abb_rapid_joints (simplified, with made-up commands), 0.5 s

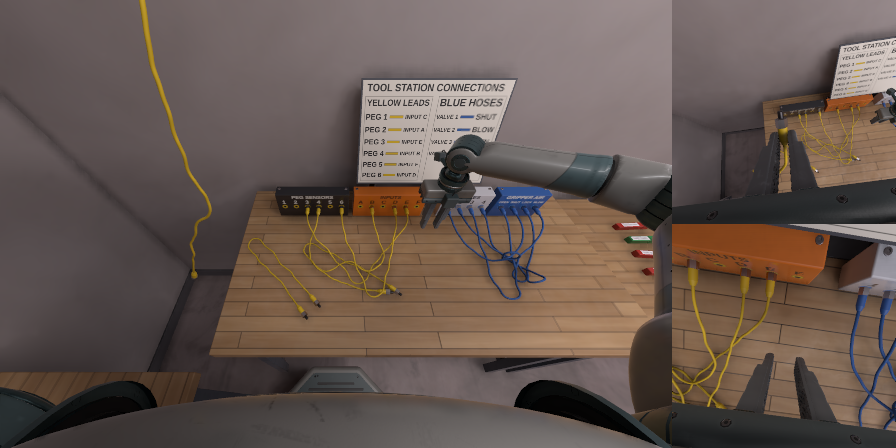R joints 80 50 -95 104 81 -79 55, 584 -298 117, 0 0 -100, 0 -100 0, 30. L joints 148 39 -88 109 117 -101 73, 460 178 705, 51 0 -86, 0 -100 0, 12. Torso joints 834. Base. Head 0 52. Camera 130 -1 702, 61 0 -79, 0 -100 0
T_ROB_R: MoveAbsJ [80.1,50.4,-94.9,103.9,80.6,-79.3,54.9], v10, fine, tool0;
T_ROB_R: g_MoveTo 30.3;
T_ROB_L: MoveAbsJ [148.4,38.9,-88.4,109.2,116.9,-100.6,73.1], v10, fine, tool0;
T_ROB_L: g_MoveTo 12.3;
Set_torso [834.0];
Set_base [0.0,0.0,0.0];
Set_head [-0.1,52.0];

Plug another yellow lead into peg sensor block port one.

T_ROB_L: MoveAbsJ [150.1,19.8,-87.0,103.2,124.8,-96.2,86.1], v300, fine, tool0;
T_ROB_L: g_MoveTo 0.0;
Set_base [0.0,0.1,0.0];
